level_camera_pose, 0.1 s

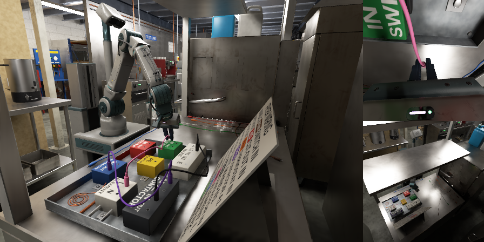R -50 315 830, 11 92 38, -97 3 23, 11. Base. Camera 356, 0 28 96, 100 -1 0
R487579457511592538403503523011 B500500500

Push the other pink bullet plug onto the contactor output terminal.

R487566459515593534402510516000
